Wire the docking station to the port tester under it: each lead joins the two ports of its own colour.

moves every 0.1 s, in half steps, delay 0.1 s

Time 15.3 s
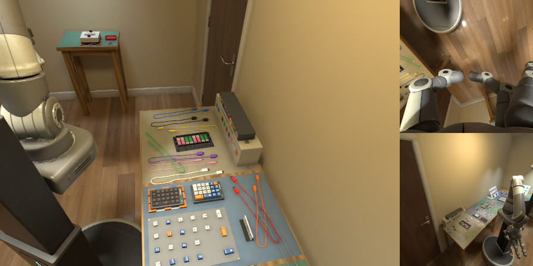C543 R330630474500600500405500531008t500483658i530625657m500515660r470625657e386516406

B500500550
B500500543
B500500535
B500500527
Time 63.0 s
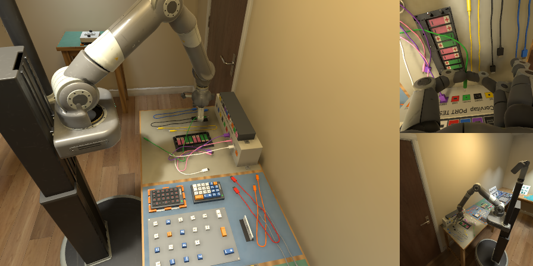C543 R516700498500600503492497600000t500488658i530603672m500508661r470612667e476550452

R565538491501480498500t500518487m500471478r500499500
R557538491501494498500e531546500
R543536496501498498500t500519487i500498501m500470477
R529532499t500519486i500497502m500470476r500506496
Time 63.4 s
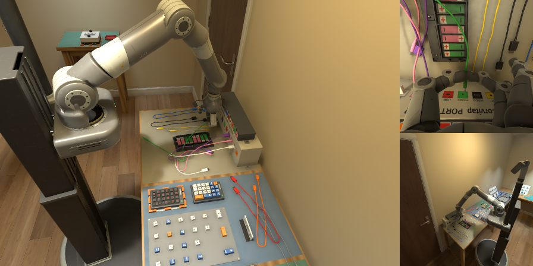C543 R529708497499600503478497597000t500488658i530600674m500508661r470603673e486561450

R516522501t500520486m500469476
Rt500517488i500496502m500472480r500504497
Rt500514490i500494502m500477484r500502499
R500498500t500511493i500495502m500482488
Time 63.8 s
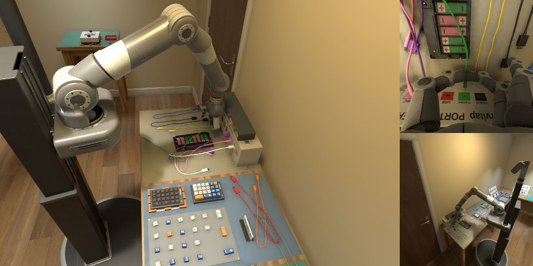C543 R532712497500600503477497597000t500488659i530596676m500508661r470603673e488566451

hold
Ri500500501r500503498
hold
Ri500501499
hold
R504502500498502499500
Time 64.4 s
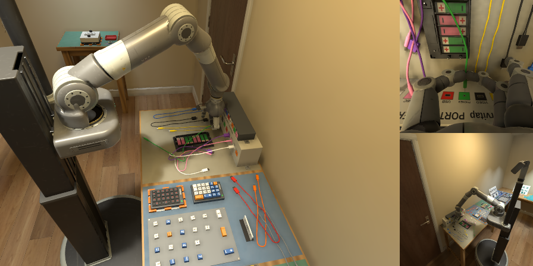C543 R533712497500600503478497597000t500488659i530593677m500508661r470605672e488566451

R514502504495504497500
R519504507493502496500
R519506507494502494500
R512506503
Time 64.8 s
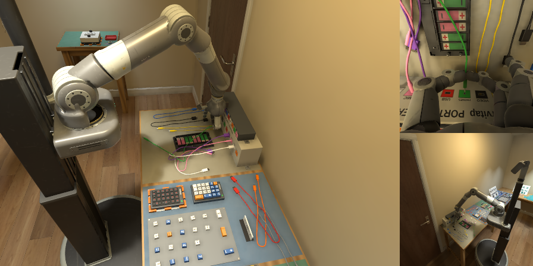C543 R535712498502600500479500598000t500488659i530594676m500508661r470605672e487568454

R509504501
R509506501
R509506501
R506504502
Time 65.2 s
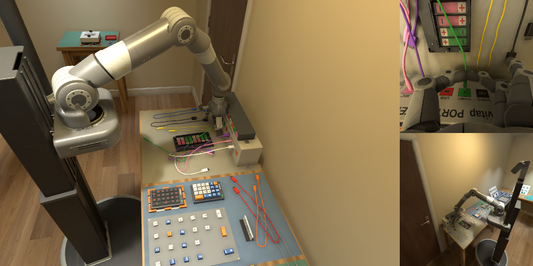C543 R538714498503600499480502598000t500488659i530594676m500508661r470605672e488570455

hold
Rt500513491i500501500m500479486r500503498
Rt500515490m500476483
R503500499t500517488m500473480
Rt500519486m500471477
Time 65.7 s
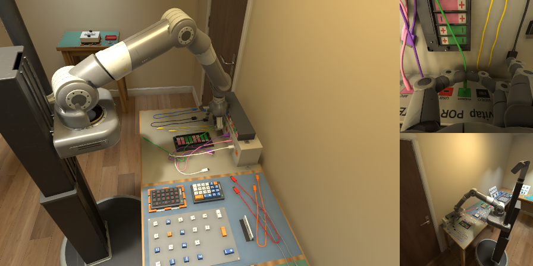C543 R538714499504600499480502598000t500488659i530595676m500508661r470605672e488571455

Rt500521485m500468474
R504500500t500522484m500467473
R507498500
R512496500500498500500
R513494501499496497500
